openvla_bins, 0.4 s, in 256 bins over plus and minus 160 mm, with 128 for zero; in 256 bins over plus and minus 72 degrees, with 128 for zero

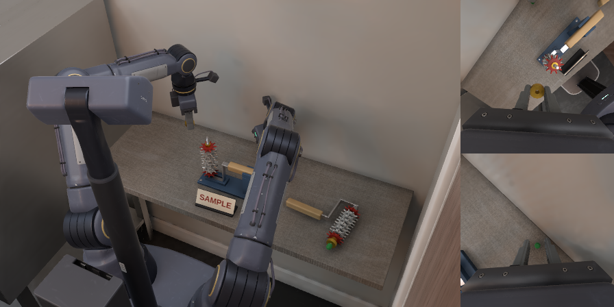R 117 -45 1674, -15 31 94, 93 -29 24, 30. L -125 -96 1501, 4 72 69, 21 67 -71, 27. Base. Camera 1192, -4 -72 -69

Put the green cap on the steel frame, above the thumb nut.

128 128 129 128 128 128 69 158 141 110 128 127 128 0 128 128 128
